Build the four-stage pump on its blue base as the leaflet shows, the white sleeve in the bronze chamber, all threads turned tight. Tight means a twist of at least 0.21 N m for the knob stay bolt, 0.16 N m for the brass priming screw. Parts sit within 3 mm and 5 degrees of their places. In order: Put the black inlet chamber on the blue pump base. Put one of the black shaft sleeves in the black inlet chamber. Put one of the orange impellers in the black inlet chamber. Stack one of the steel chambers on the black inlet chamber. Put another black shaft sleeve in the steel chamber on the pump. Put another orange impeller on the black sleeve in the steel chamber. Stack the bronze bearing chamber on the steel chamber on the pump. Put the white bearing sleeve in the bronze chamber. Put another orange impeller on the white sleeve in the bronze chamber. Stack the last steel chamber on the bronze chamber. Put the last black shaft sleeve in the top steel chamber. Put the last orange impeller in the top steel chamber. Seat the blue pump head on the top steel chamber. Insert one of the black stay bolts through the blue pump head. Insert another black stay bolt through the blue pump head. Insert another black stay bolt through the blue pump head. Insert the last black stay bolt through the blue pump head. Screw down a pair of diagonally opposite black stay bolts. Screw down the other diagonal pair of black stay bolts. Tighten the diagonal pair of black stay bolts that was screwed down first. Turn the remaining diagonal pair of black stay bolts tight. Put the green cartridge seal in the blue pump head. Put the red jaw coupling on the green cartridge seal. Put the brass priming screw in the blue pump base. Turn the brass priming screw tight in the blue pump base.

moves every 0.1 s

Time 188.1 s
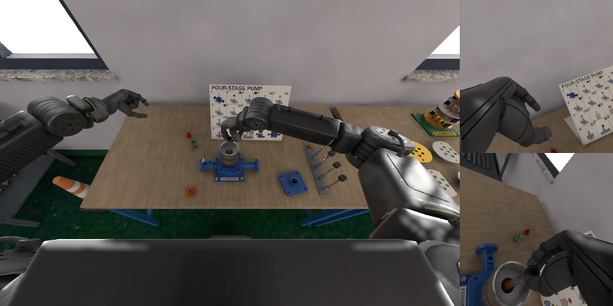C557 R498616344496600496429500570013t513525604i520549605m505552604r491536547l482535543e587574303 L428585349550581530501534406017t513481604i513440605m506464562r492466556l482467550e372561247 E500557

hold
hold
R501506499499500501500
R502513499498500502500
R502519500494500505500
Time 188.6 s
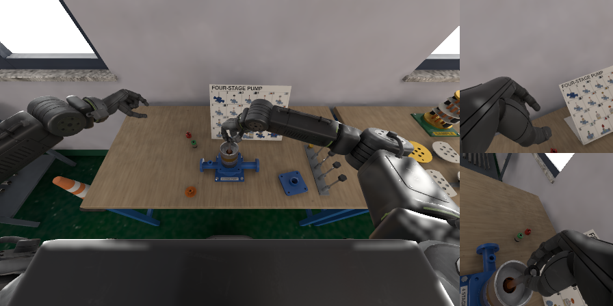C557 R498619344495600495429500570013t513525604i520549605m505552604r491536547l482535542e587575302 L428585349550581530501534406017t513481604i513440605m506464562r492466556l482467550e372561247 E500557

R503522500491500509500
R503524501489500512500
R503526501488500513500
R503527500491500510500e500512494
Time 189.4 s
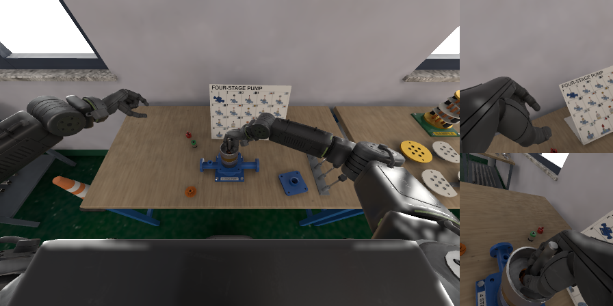C557 R498634345478595478428500570012t513525604i520549605m505552604r491536547l482535542e587583298 L428584349550581530501534406017t513481604i513440605m506464562r492466556l482467550e372561247 E500557

R501511499
hold
R501504499
hold
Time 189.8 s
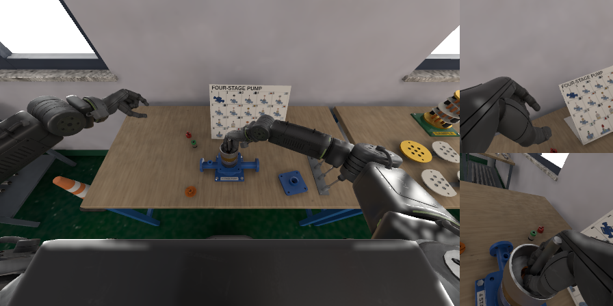C557 R498636345478595479428499570012t513525604i520549605m505552604r491536547l482535542e587584298 L428584349550581530501534406017t513481604i513440605m506464562r492466556l482467550e372561248 E500557

Rt499510497m500497499
hold
hold
R501503499t499505499i500497499m500498500 L503510495499503501500
R501502499t500499500i500499500m499500500 L505522491497506501500
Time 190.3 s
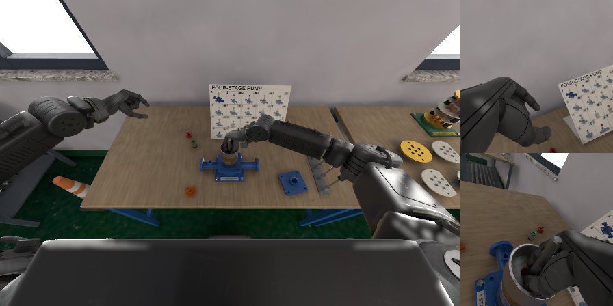C557 R498636345478595479428499570012t514525604i520549605m506552604r491536547l482535542e587584298 L429586348550582529500534406017t513481604i513440605m506464562r492466556l482467550e372561248 E500557

R501501499i500501500m500501500 L508537485495510502500
R501499499t500498500i499502500m500502500 L510547482494513502500
R501490499t500497501i500502500m500503500 L511554479494516503500
R501479499t500496501i500503500m500504500 L513558477493517503500
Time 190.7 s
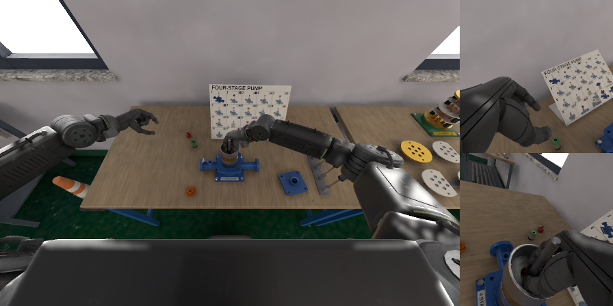C557 R498634345478595479428499570017t514523604i520552606m505554604r491536547l482535542e587584298 L432602342551584516485527405017t513481604i513440605m506464562r492466556l482467550e372563247 E500557

R502467502t500496500m500504500 L513560476493517503500
R507461503t500498499i500504499r500500501l500500501 L513560475493517503500
R517456506500503501500t499493500i500509500m500508501r500497503l501498503 L513560475493518503500
R529453506501506503500t499488500i500514500m500513501r500499504l500499503 L514560475493518503500
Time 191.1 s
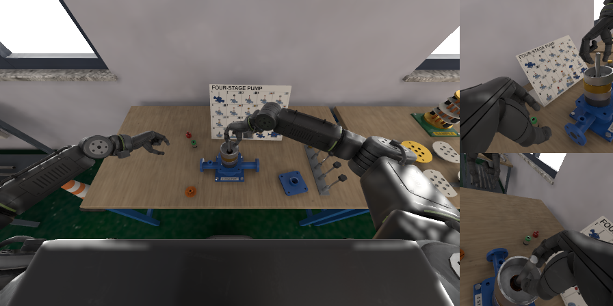C557 R501622346478595479430499571028t513518604i520558605m506560605r492535549l482534544e590579299 L436622334550587499465519408017t513481604i513440605m506464562r492466556l482467550e376573246 E500557

R542456505503511505500t499486500i500516500m500515501r500498506l501498505e537479483 L514560475493518504500
R553463502505515507500t500490500m500510500e545481472 L515560475493517504500
R560468500506517508500t500495500r500499504l500500502 L514560476492517504500
R562470499506518508500l500500501 L514560476492517504500
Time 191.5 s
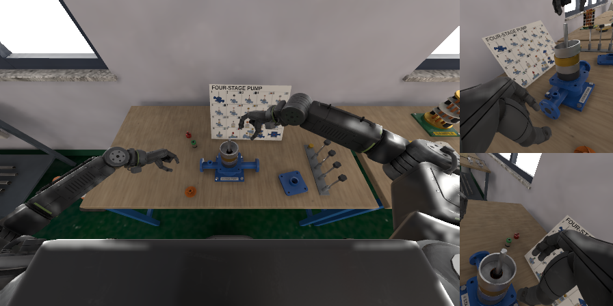C557 R517609348468594489443490581053t513507604i520572605m506572605r492534554l482533548e604572291 L440643325545587481447509416017t513481604i513440605m506464562r492466556l482467550e381586248 E500557

R562471499506518508500r500500502l500500501 L513558477493517504500
R562472500506519509500l501499502 L512554478494515503500
R562471500506519509500l500500501 L510545482495513503500
R562471500506519509500l500500501 L508535486496510502500
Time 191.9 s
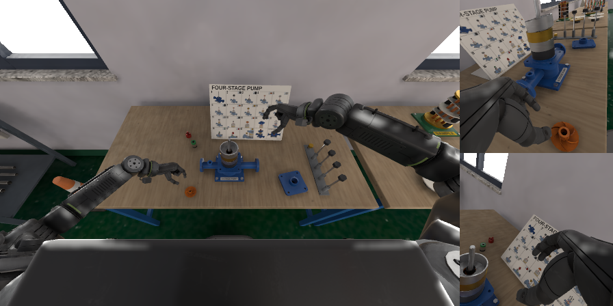C557 R538599349457590504464479591053t513506604i520572605m506572605r492534556l482533549e617566276 L444660319538587468433502426017t513481604i513440605m506464562r492466556l482467550e388596251 E500557

R561471499506518508500 L505521491
R560472499506518508500 L502510495499503501500
R558473499506518508500
R553474499506517508500
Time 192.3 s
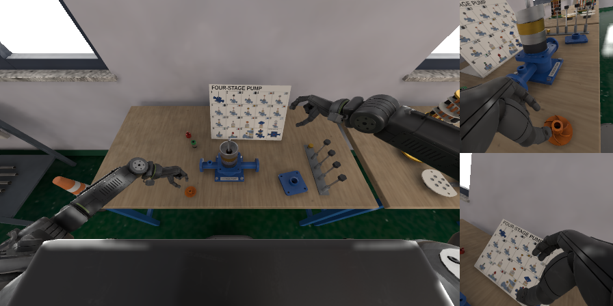C557 R557590350451585520486470594053t513506604i520572605m506572605r492534556l482533550e625558261 L444664317536587465430500428017t513481604i513440605m506464562r492466556l482467550e391598252 E500557

R545479499505514506500
R534484499504511505500
R521490499
hold
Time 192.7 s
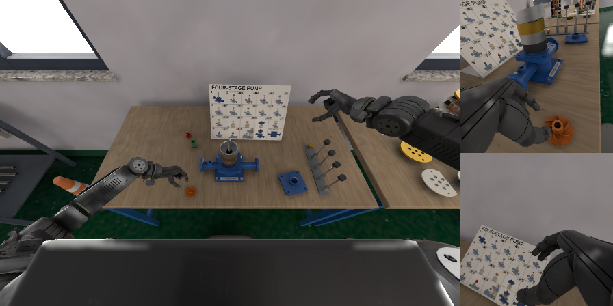C557 R568585351450581529499466594053t513506604i520572605m506572605r492534556l482533550e628552252 L444664317536587465430500428017t513481604i513440605m506464562r492466556l482467550e391598253 E500557

hold
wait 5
L499499500
hold
hold
